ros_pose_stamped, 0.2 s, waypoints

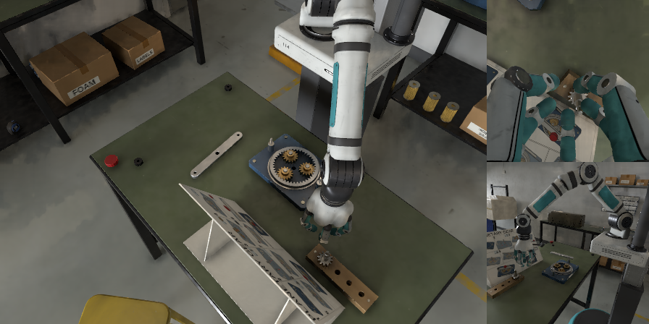R 486 401 976, 0 -1 -100, 30 95 -1, 36, tips 0 -29 147, 22 -7 147, 14 20 147, -14 19 147, -22 -7 147. Base. Camera 901 598 1839, -38 -45 -81, -74 67 -3
pose: {position: {x: 0.4858, y: 0.4013, z: 0.9763}, orientation: {x: -0.150, y: -0.989, z: 0.004, w: 0.000}}
gripper: {position: 0.0356}
thumb: {thumb_x: 0.0000, thumb_y: -0.0293, thumb_z: 0.1467}
index: {index_x: 0.0225, index_y: -0.0071, index_z: 0.1471}
middle: {middle_x: 0.0145, middle_y: 0.0199, middle_z: 0.1465}
ring: {ring_x: -0.0139, ring_y: 0.0191, ring_z: 0.1468}
little: {little_x: -0.0219, little_y: -0.0073, little_z: 0.1471}
base: {forward: 0.0000, left: 0.0000, turn_left: 0.000}

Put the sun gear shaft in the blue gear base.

pose: {position: {x: 0.4993, y: 0.4239, z: 0.9740}, orientation: {x: -0.155, y: -0.988, z: 0.003, w: -0.003}}
gripper: {position: 0.0257}
thumb: {thumb_x: 0.0000, thumb_y: -0.0263, thumb_z: 0.1447}
index: {index_x: 0.0155, index_y: -0.0051, index_z: 0.1441}
middle: {middle_x: 0.0115, middle_y: 0.0149, middle_z: 0.1445}
ring: {ring_x: -0.0099, ring_y: 0.0141, ring_z: 0.1438}
little: {little_x: -0.0149, little_y: -0.0053, little_z: 0.1441}
